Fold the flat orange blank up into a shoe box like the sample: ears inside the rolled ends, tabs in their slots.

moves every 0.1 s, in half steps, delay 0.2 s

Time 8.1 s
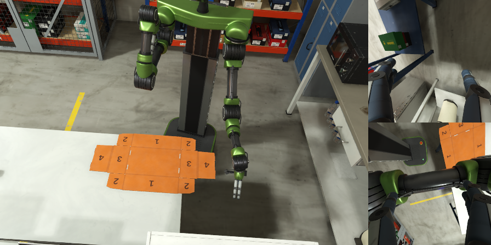C550 R474732579500600500474500404126t500425646i512574647m488574647e463755534 L602877436504588453528545585126t500575645i512426647m488426647e592815534

R498446502e498450500 L501446504e499440496
R498444502e500450500 L500444502e499440496
R501444504e500448500 L498442502e499440496
R501442504e500446500 L498440502e499440496
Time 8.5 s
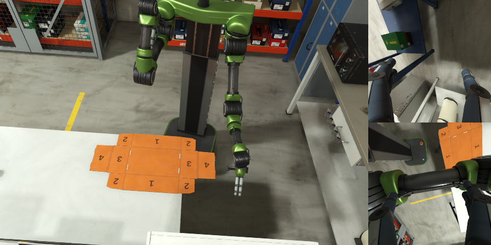C550 R474723579500600500474500404126t500425646i512574647m488574647e463747534 L602868436504588453528545585126t500575645i512426647m488426647e592806534

R501442504e500446500 L498440502e499440496
R499444504e498448500 L500442502e499440496
R499446504e498452500 L500444502e499442496
R499448504e498452500 L500444502e499442496
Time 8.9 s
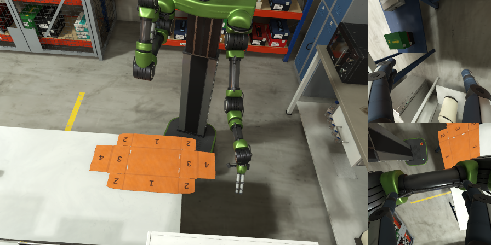C550 R474714579500600500474500404126t500425646i512574647m488574647e463738534 L602859436504588453528545585126t500575645i512426647m488426647e591797534

R499448504e500452500 L500446502e499442496
R498450502e500456502 L499448504e499442496
R498458502e500464502 L499456504e499440496
R498468502 L499468504e499452496
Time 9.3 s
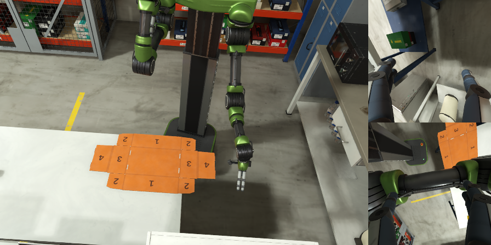C550 R474705579500600500474500404126t500425646i512574647m488574647e463729534 L602850436504588453528545585126t500575645i512426647m488426647e592789534

R501482504 L500480502
hold
L500494502
hold
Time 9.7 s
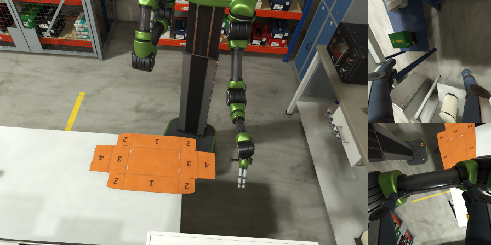C550 R474701579500600500474500404126t500425646i512574647m488574647e463726535 L602846436504588453528545585126t500575645i512426647m488426647e592783534

R499496504
hold
hold
B500499500
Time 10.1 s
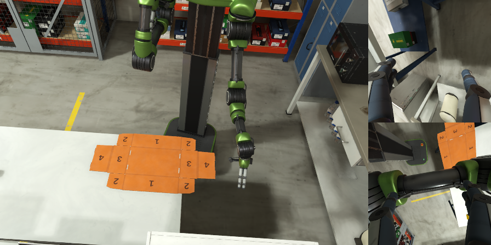C550 R474701579500600500474500404126t500425646i512574647m488574647e463725535 L602845436504588453528545585126t500575645i512426647m488426647e592783534

B502493503
B505483508
R494500503 B508470514
B511459519
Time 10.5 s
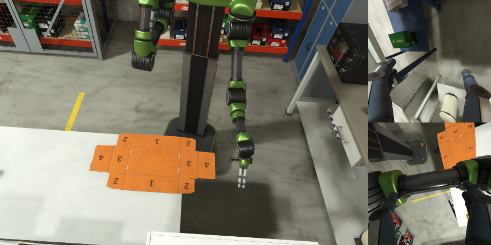C550 R473700579500600500474500403126t500425646i512574647m488574647e461725534 L602846436504588453527545585126t500575645i512426647m488426647e589783535

B514449524
B516442527
B517437529
B518435531
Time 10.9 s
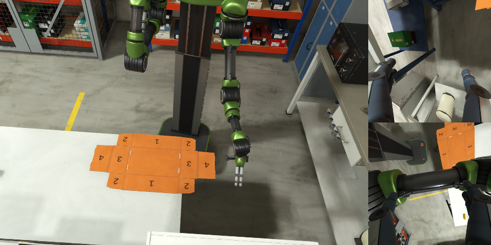C550 R457700575500600500480500402126t500425646i512574647m488574647e446726529 L594845440507588453522545587126t500575645i512426647m488426647e575783538

B519434532
B519435531
B517439528
B515446525
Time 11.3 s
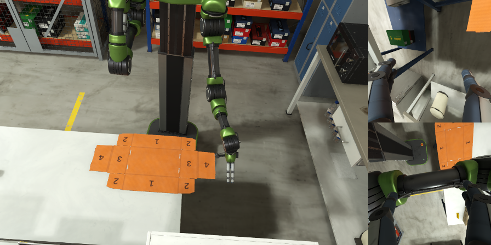C550 R435700567500600500488500401126t500425646i512574647m488574647e429725520 L583845445511588454515545588126t500575645i512426647m488426647e556783540

B513454522
B510463518
B506474512
B503487506
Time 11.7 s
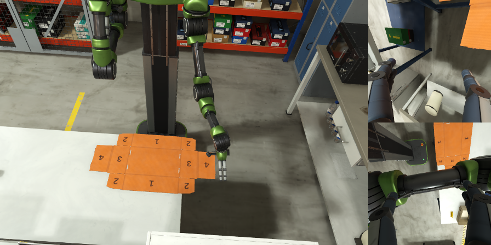C550 R416701559501600500495500400126t500425646i512574647m488574647e415725513 L573845447515588455509545589126t500575645i512426647m488426647e541783541

hold
hold
hold
hold
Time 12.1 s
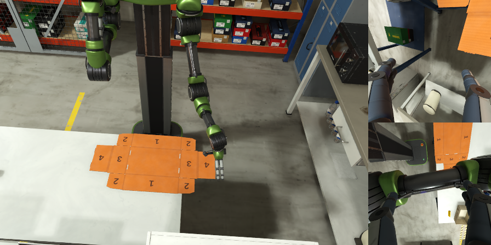C550 R413700557500600500497500400126t500425646i512574647m488574647e414725512 L571845448515588455507545589126t500575645i512426647m488426647e539783542

hold
hold
hold
hold
